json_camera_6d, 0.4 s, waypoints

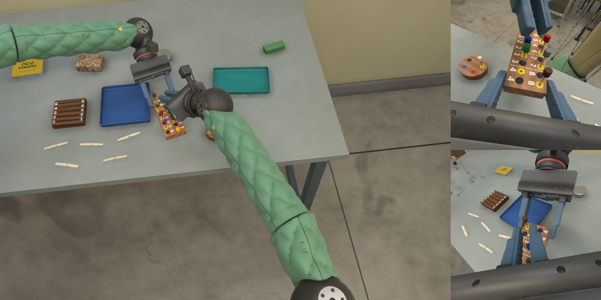R -162 -146 1133, -66 -20 73, 63 -67 39, 12. L -186 -147 1209, 34 94 0, -93 33 -18, 60. Camera 1074, -2 -53 -85
{"right": {"position": [-0.162, -0.146, 1.133], "rotation": [-0.411, -0.711, -0.570, 0.630, -0.673, 0.386], "gripper": 0.012}, "left": {"position": [-0.186, -0.147, 1.209], "rotation": [0.164, -0.060, -0.985, -0.926, 0.334, -0.175], "gripper": 0.060}}

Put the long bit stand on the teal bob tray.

{"right": {"position": [-0.179, -0.136, 1.126], "rotation": [-0.313, -0.792, -0.525, 0.807, -0.513, 0.292], "gripper": 0.012}, "left": {"position": [-0.199, -0.143, 1.206], "rotation": [0.261, -0.115, -0.959, -0.819, 0.500, -0.283], "gripper": 0.050}}
